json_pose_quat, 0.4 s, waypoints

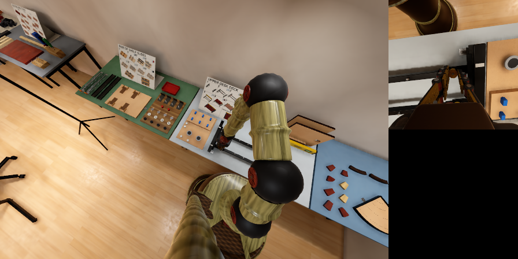R 378 167 66, 0 0 -100, 8 100 0, 23. Base. Camera 31 222 1054, 36 18 -92, 44 -90 0
{"arm": {"position": [0.378, 0.167, 0.066], "rotation": [0.002, 0.040, 0.999, 0.000], "gripper": 0.023}, "base": [0.000, 0.000, 0.000]}

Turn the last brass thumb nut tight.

{"arm": {"position": [0.378, 0.167, 0.065], "rotation": [0.001, 0.507, 0.862, 0.002], "gripper": 0.000}}
